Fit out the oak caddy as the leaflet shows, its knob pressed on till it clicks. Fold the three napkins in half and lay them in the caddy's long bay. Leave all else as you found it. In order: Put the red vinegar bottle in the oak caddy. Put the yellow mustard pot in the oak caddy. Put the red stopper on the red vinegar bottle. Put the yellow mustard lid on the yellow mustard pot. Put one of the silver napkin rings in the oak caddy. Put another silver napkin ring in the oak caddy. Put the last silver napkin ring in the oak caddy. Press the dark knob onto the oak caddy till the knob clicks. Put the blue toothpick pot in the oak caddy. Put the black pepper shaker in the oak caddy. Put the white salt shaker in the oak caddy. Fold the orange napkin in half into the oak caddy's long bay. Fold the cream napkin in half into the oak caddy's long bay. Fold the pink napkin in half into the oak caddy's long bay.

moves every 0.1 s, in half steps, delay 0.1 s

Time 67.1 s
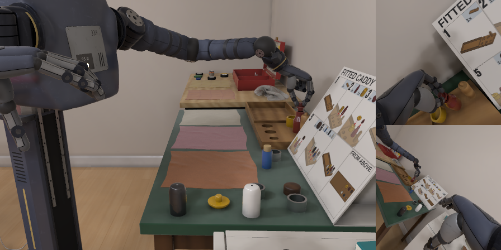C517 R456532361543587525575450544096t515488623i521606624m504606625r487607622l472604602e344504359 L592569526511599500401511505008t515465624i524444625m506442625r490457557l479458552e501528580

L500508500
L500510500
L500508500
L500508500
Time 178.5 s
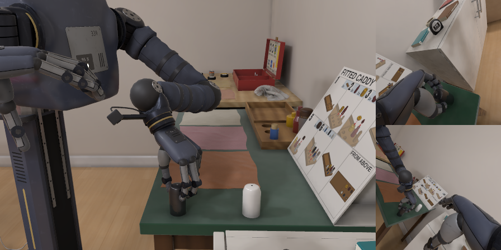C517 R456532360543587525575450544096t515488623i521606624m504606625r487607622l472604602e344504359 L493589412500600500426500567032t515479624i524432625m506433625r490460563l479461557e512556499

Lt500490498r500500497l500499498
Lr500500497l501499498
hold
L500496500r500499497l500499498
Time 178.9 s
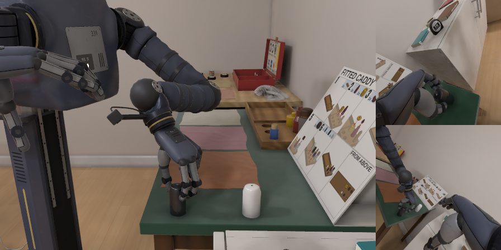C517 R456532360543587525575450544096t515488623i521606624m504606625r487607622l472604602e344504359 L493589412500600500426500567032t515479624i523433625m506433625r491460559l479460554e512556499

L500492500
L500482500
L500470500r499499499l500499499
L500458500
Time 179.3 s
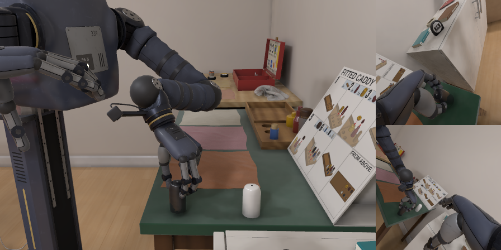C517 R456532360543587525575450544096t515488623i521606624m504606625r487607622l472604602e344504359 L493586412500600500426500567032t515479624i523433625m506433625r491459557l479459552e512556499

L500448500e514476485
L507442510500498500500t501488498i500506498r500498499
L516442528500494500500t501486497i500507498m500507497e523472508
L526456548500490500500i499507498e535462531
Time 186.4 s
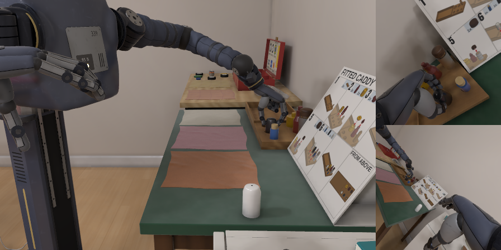C517 R456532361543587525575450544096t515488623i521606624m504606625r487607622l472604602e344504359 L570587528500600500400500505032t514480624i524433625m506433625r490457556l478458551e494516588

Lt500502500i500497500m500497500
Lt500503500i500496500m500496500
Lt500508500i500491500m500490500r500501502l500501501
Li500490500m500489500r500504504l501502505
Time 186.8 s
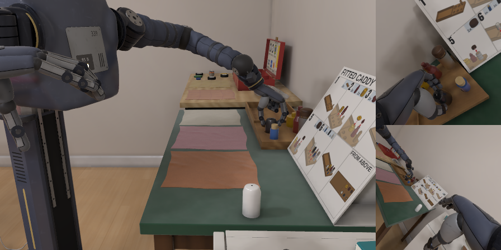C517 R456532361543587525575450544096t515488623i521606624m504606625r487607622l472604602e344504359 L570587528500600500400500504039t515483624i524429625m506429625r490457556l478458551e494516588

Lt500503500r500501505l500501503
Li500496500r500501503l500502505
Lr500499504l500501504
hold
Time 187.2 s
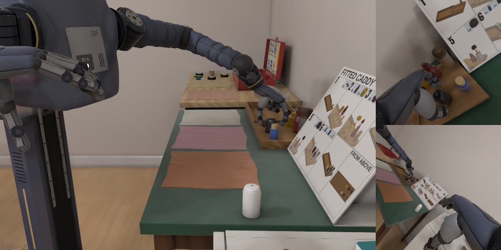C517 R456532361543587525575450544096t515488623i521606624m504606625r487607622l472604602e344504359 L570587528500600500400500504053t515487624i524420625m506419625r490459561l478460556e494516588

Lr500499503
Lr500500502l501500501
hold
L500498500
L500494500r500501501
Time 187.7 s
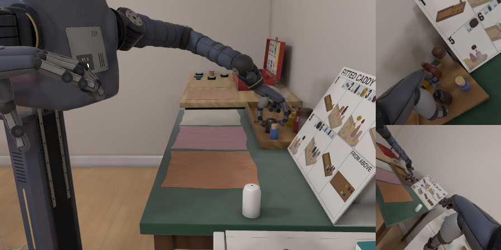C517 R456532360543587525575450544096t515488623i521606624m504606625r487607622l472604602e344504359 L570587528500600500400500504053t515487624i524419625m506419625r490459565l479461559e494516588

L500486500
L498478501
L498470501
L500464500r500500501
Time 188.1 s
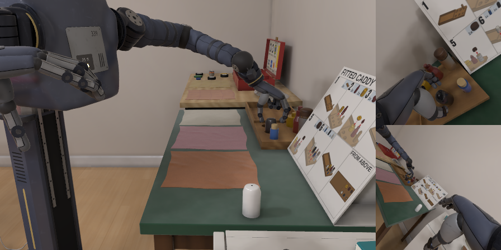C517 R456532361543587525575450544096t515488623i521606624m504606625r487607622l472604602e344504359 L569583528500600500400500504053t515487624i524419625m506419625r490460566l479461559e493515589

L500462500
L500466500
L500474500
L500484500
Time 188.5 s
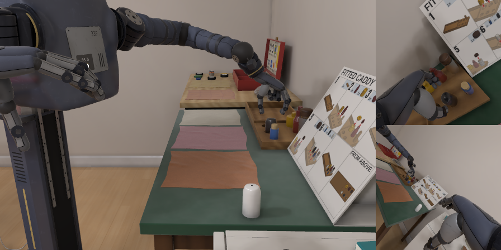C517 R456532360543587525575450544096t515488623i521606624m504606625r487607622l472604602e344504359 L569576528500600500400500504053t515487624i524419625m506419625r490460566l479461559e492513590

L500492500
hold
hold
hold
L498498497
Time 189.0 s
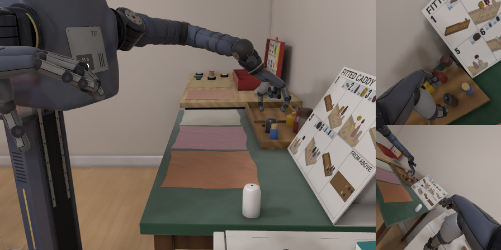C517 R456532361543587525575450544096t515488623i521606624m504606625r487607622l472604602e344504359 L569574528500600500400500504053t515487624i524419625m506419625r490460566l479461559e492512590

L494496492
L488494484500502500500
L481490474500504500500
L474486465500506500500
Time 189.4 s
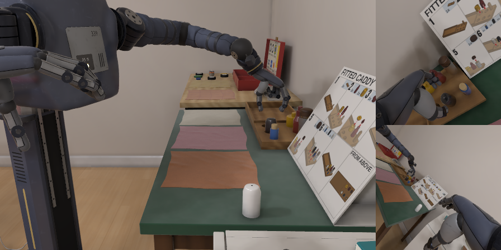C517 R456532361543587525575450544096t515488623i521606624m504606625r487607622l472604602e344504359 L568573526500600500400500505053t515487624i524419625m506419625r490460566l479461559e492512590

L469484458500506500500
L463482450500506500500
L460480440500508500500
L463484433500510500500
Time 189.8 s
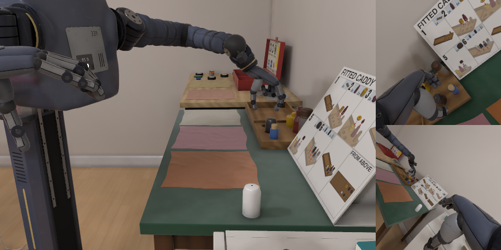C517 R456532361543587525575450544096t515488623i521606624m504606625r487607622l472604602e344504359 L561569516500600500400500510053t515487624i524419625m506419625r490460566l479461559e494514589

L468488429500508500500
L472492426500508500500e540532463
L477496422500510500500
L480498423500510500500
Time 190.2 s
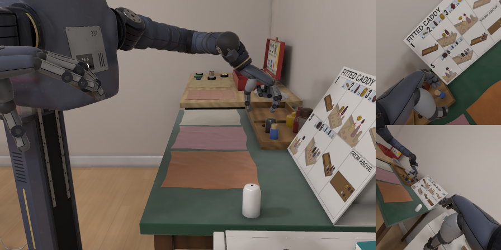C517 R456532361543587525575450544096t515488623i521606624m504606625r487607622l472604602e344504359 L554567501500600500401500517053t515487624i524419625m506419625r490460566l479461559e501520583

L480500423498510501500
L483500423498508501500
L483500423500508500500
L482500421500510500500
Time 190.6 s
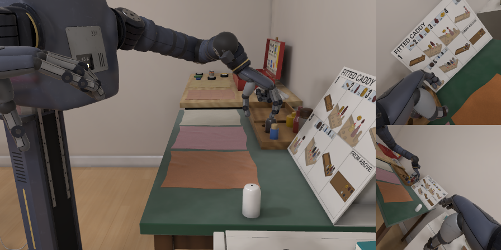C517 R456532361543587525575450544096t515488623i521606624m504606625r487607622l472604602e344504359 L550567484500600500403500523053t515487624i524419625m506419625r490460566l479461559e510529571

L482500421500510500500
L482500421500508500500
L482498421500508500500e531516427
L481500424500508500500
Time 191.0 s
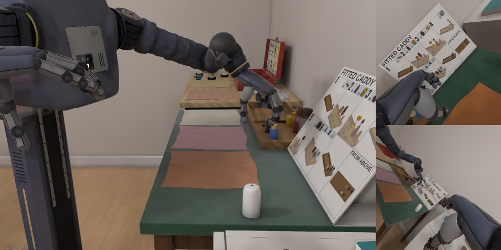C517 R456532361543587525575450544096t515488623i521606624m504606625r487607622l472604602e344504359 L546567467500600500405500530053t515487624i524419625m506419625r490460566l479461559e517536556

L481498424500510500500
L483500423500510500500
L482500421500510500500
L480500423500508500500
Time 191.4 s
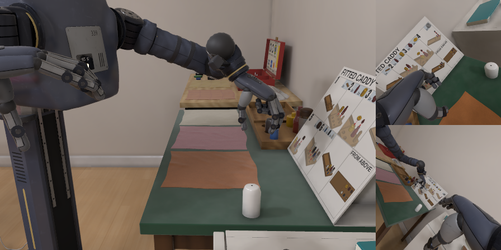C517 R456532361543587525575450544096t515488623i521606624m504606625r487607622l472604602e344504359 L542567450500600500407499536053t515487624i524419625m506419625r490460566l479461559e523539540

L482498421499508498500
L482498421499508498500e509498431
L481498424500510500500
L481500424500510500500
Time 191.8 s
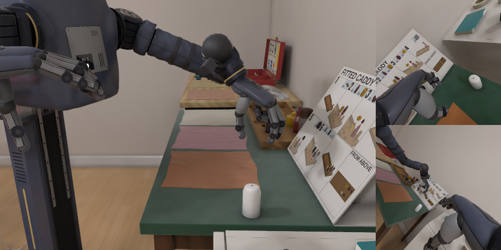C517 R456532360543587525575450544096t515488623i521606624m504606625r487607622l472604602e344504359 L539567433500600500409500542053t515487624i524419625m506419625r490460566l479461559e525540523

L483502423498508501500
L482512426497508500500
L483528433499508498500
L486550448
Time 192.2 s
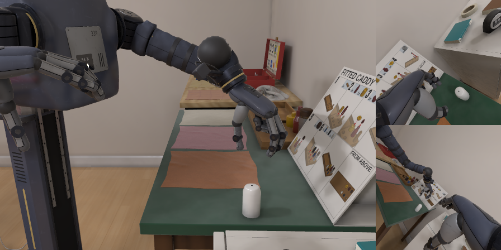C517 R456532360543587525575450544096t515488623i521606624m504606625r487607622l472604602e344504359 L535568417500600500412500548053t515487624i524419625m506419625r490460566l479461559e524540509

L491564464
L495564479e486522491
L494558489e489518498
L496546495
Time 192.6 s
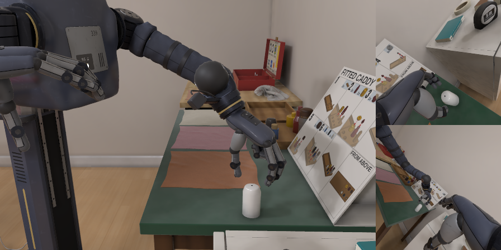C517 R456532360543587525575450544096t515488623i521606624m504606625r487607622l472604602e344504359 L533581410500600500413500549053t515487624i524419625m506419625r490460566l479461559e520544502

L499538498
L500526500
L500516500
hold
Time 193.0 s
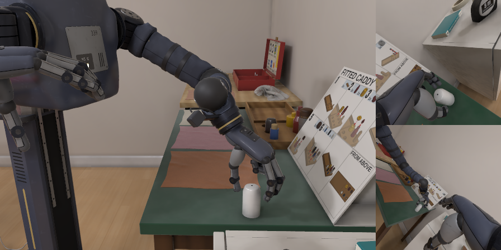C517 R456532360543587525575450544096t515488623i521606624m504606625r487607622l472604602e344504359 L533588409500600500413500549053t515487624i524419625m506419625r490460566l479461559e519548502

hold
hold
hold
L501500502
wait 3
Lt500495500i500505500m500505500
hold
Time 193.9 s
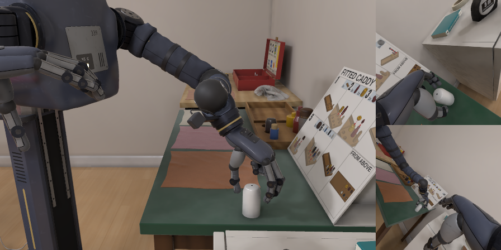C517 R456532360543587525575450544096t515488623i521606624m504606625r487607622l472604602e344504359 L533589409500600500413500549053t515487624i524419625m506419625r490460566l479461559e518548502

Lt500495500i500505500m500505500
Lt500496500i500505500m500505500
Lt500496500i500505500m500505500
Lt500496500i500505500m500505500
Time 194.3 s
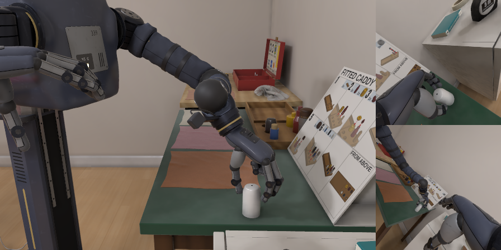C517 R456532360543587525575450544096t515488623i521606624m504606625r487607622l472604602e344504359 L533589409500600500413500549042t515482624i524425625m506425625r490460566l479461559e518548502

Lt500496500i500505500m501505500
Lt500501500i500505500m501505500
Li500501500m500505500
Lt501496499i500502499m500501499
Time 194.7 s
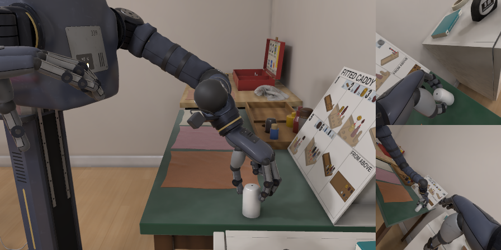C517 R456532360543587525575450544096t515488623i521606624m504606625r487607622l472604602e344504359 L533589409500600500413500549034t515480625i524431626m507431626r490460566l479461559e518548502

Lt501489498i499503499m500502499r500500498l500500499
Lt501483497i499506499m500504498r500500497l500500497
Lt501484497i499507499m500506498
Li499508498r500500497
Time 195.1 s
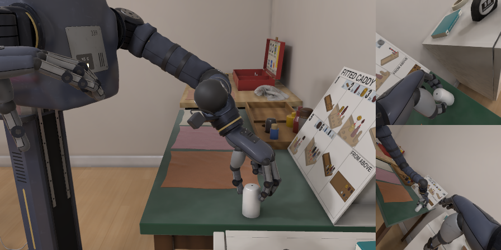C517 R456532360543587525575450544096t515488623i521606624m504606625r487607622l472604602e344504359 L533589409500600500413500549032t515478624i524431625m507432625r490460565l479461558e518548502

Li499509498m499507498r500500497l501499498
Ll501499498
Li499508498r500500497l501499498
L500496500l500500498
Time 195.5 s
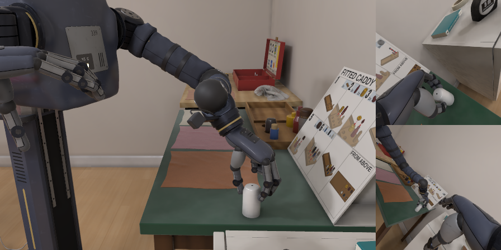C517 R456532360543587525575450544096t515488623i521606624m504606625r487607622l472604602e344504359 L533589409500600500413500549031t515478624i524432625m506432625r490460561l479460555e518548502

L500492500r500500497l500500498
L500482500
L500472500r499499498l500499498
L500460500
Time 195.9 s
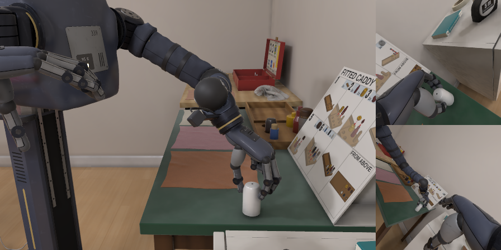C517 R456532360543587525575450544096t515488623i521606624m504606625r487607622l472604602e344504359 L533587409500600500413500549031t515478624i524432625m506432625r491460558l479460553e519547502

L500446500
L501440512500498500500r500499499l500499499
L504442532e520474520
L509456553500494500500
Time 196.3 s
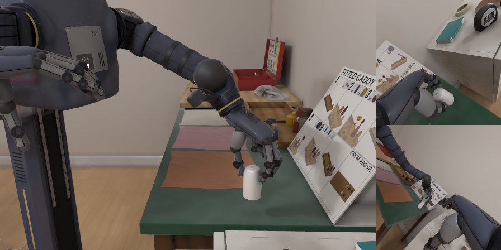C517 R456532360543587525575450544096t515488623i521606624m504606625r487607622l472604602e344504359 L533577410500600500413500549031t515478624i524432625m506432625r490459557l478459551e521544502

L512476570501492502500r500498499
L511490579501492502500
L512496580500492500500
L512498580500492500500
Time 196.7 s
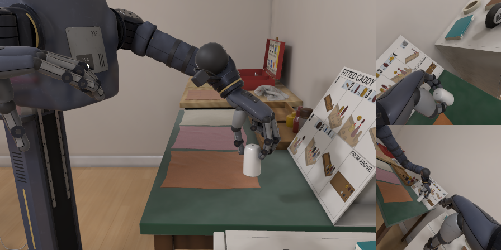C517 R456532360543587525575450544096t515488623i521606624m504606625r487607622l472604602e344504359 L535571424500600500410500544031t515478624i524432625m506432625r490457556l478458551e524542513

L512496580501492502500e500494574
L511496582501492502500e499488576
L512496580500492500500
L511496579500492500500
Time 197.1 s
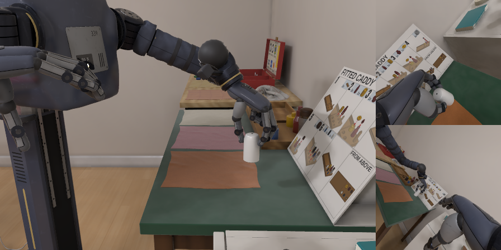C517 R456532360543587525575450544096t515488623i521606624m504606625r487607622l472604602e344504359 L537570441500600500408500539031t515478624i524432625m506432625r490457556l478458551e523541530

L511496579502492499500
L511496582503492500500
L512496580501492502500
L511496579500492500500
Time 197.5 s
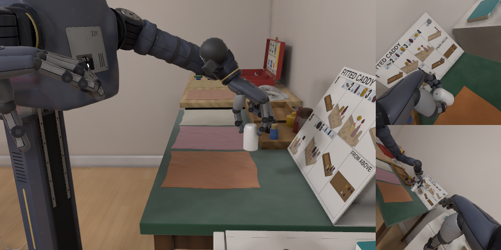C517 R456532360543587525575450544096t515488623i521606624m504606625r487607622l472604602e344504359 L540569459500600500406500533031t515478624i524432625m506432625r490457556l478458551e520539546

L511496579500492500500e473470577
L511496582501492502500
L512496580501492502500
L511496579500492500500
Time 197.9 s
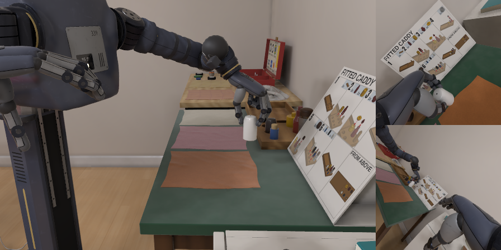C517 R456532360543587525575450544096t515488623i521606624m504606625r487607622l472604602e344504359 L542569476500600500404500527031t515478624i524432625m506432625r490457556l478458551e514534563

L511494579500492500500
L512496580500490500500
L512496580500490500500
L511494579500492500500
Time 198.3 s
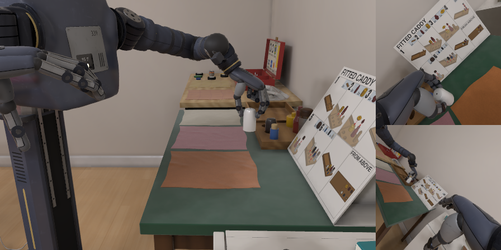C517 R456532361543587525575450544096t515488623i521606624m504606625r487607622l472604602e344504359 L545568493500600500402500521031t515478624i524432625m506432625r490457556l478458551e504525578

L510496580500492500500
L511496582500492500500
L512496580500492500500
L512494580500492500500
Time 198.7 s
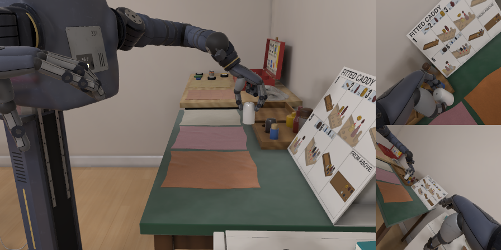C517 R456532361543587525575450544096t515488623i521606624m504606625r487607622l472604602e344504359 L547567510500600500401500515031t515478624i524432625m506432625r490457556l478458551e492512590

L511496579500492500500
L511496579500492500500
L515496581500492500500e454454512
L523502575500492500500
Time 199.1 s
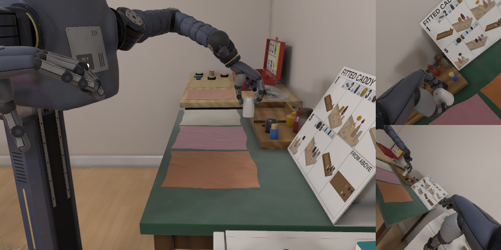C517 R456532361543587525575450544096t515488623i521606624m504606625r487607622l472604602e344504359 L549566528500600500400500509031t515478624i524432625m506432625r490457556l478458551e481498595

L539510566502492499500
L552518554
L563524535
L564528522
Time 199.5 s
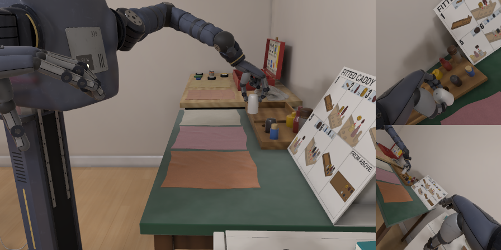C517 R456532361543587525575450544096t515488623i521606624m504606625r487607622l472604602e344504359 L557568542500600500400500504031t515478624i524432625m506432625r490457556l478458551e477494596

L555530514
L539532509
L520534503
L506528501
